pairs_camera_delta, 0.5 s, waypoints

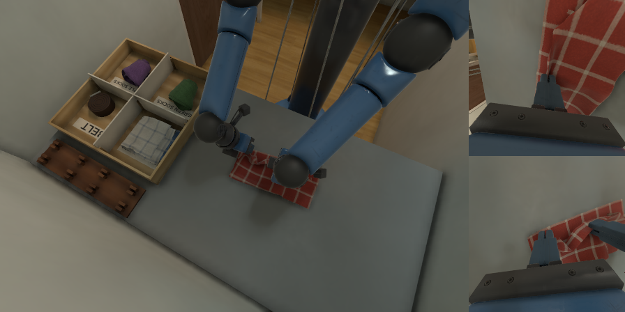R 47 -26 752, 48 19 86, 80 30 -51, 2. L 148 28 736, 10 -2 99, -32 95 6, 2. Base. Camera 731, -4 -37 -93

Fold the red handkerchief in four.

R: position x=-4 y=+14 z=+7 rotation rx=+5.5 ry=+2.3 rz=-1.1 grip=-2 | L: position x=-1 y=+3 z=+3 rotation rx=+7.2 ry=+2.9 rz=-0.9 grip=+1 | base forward=+0 left=+0 turn_left=+0.0
